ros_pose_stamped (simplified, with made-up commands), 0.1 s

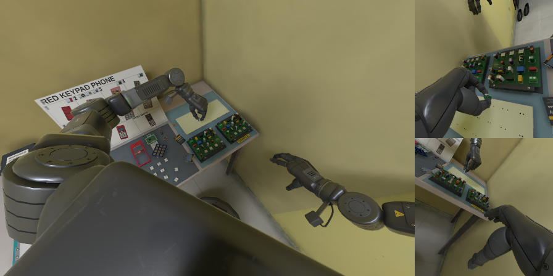R 330 -147 905, 19 23 -95, 63 72 30, 96, tips 15 -12 123, 21 106 124, 4 106 125, -13 107 122, -28 104 102. L 453 269 884, 0 0 -100, -12 99 0, 1, tips 15 -35 124, 16 -57 125, 7 -45 63, -10 -42 56, -22 -42 51. Base. Head 26 57. Camera 59 31 1424, 48 24 -85, 44 -90 0
right_pose: {position: {x: 0.3299, y: -0.1473, z: 0.9050}, orientation: {x: 0.347, y: 0.926, z: 0.141, w: 0.052}}
right_gripper: {position: 0.0960}
right_thumb: {thumb_x: 0.0149, thumb_y: -0.0120, thumb_z: 0.1231}
right_index: {index_x: 0.0211, index_y: 0.1057, index_z: 0.1242}
right_middle: {middle_x: 0.0040, middle_y: 0.1063, middle_z: 0.1253}
right_ring: {ring_x: -0.0125, ring_y: 0.1067, ring_z: 0.1216}
right_little: {little_x: -0.0281, little_y: 0.1044, little_z: 0.1022}
left_pose: {position: {x: 0.4529, y: 0.2692, z: 0.8838}, orientation: {x: -0.058, y: 0.998, z: 0.001, w: 0.002}}
left_gripper: {position: 0.0013}
left_thumb: {thumb_x: 0.0149, thumb_y: -0.0350, thumb_z: 0.1240}
left_index: {index_x: 0.0164, index_y: -0.0571, index_z: 0.1253}
left_middle: {middle_x: 0.0066, middle_y: -0.0453, middle_z: 0.0629}
left_ring: {ring_x: -0.0104, ring_y: -0.0424, ring_z: 0.0559}
left_little: {little_x: -0.0220, little_y: -0.0416, little_z: 0.0506}
base: {forward: 0.0000, left: 0.0000, turn_left: 0.000}
head: {pan: 0.450, tilt: 0.999}

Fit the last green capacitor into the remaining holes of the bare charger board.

right_ring: {ring_x: -0.0126, ring_y: 0.1067, ring_z: 0.1216}
left_pose: {position: {x: 0.4467, y: 0.2472, z: 0.8837}, orientation: {x: 0.099, y: 0.995, z: 0.001, w: 0.001}}
left_gripper: {position: 0.0000}
left_thumb: {thumb_x: 0.0159, thumb_y: -0.0457, thumb_z: 0.1204}
left_index: {index_x: 0.0180, index_y: -0.0465, index_z: 0.1212}
left_middle: {middle_x: 0.0066, middle_y: -0.0454, middle_z: 0.0628}
left_ring: {ring_x: -0.0106, ring_y: -0.0427, ring_z: 0.0558}
left_little: {little_x: -0.0215, little_y: -0.0416, little_z: 0.0505}
